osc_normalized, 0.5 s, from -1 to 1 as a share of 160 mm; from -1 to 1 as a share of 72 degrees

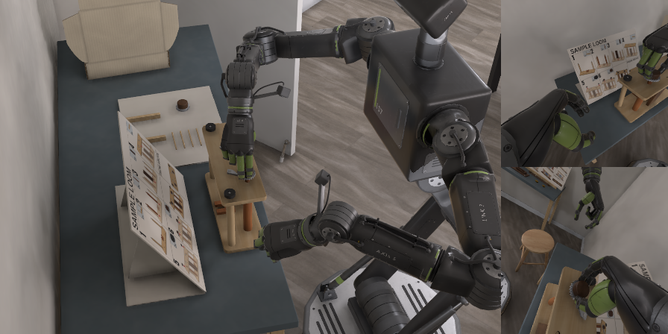R 444 -32 230, -1 1 -100, 34 94 1, 26, tips 15 25 124, 23 67 125, 7 67 125, -10 43 56, -22 42 51. L 437 215 228, -13 -44 -89, -97 23 3, 36, tips 15 -21 124, 24 -73 126, 6 -72 125, -10 -40 66, -21 -39 59. Base. Camera 779 1195 1410, -20 -71 -68, -96 28 0

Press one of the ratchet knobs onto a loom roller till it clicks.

[0.001, -0.004, -0.001, 0.000, 0.000, 0.000, 0.77, 0.006, 0.000, 0.005, 0.001, -0.002, -0.006, 0.000, 0.000, 0.000, 0.000, 0.000, 0.000, 0.000, 0.000, 0.000, 0.000, 0.000, 0.000, 0.000, 0.000, 0.000, 0.24, 0.000, 0.000, 0.000, 0.000, 0.000, 0.000, 0.000, 0.000, 0.000, 0.000, 0.000, 0.000, 0.000, 0.000, 0.000, 0.000, 0.000, 0.000]
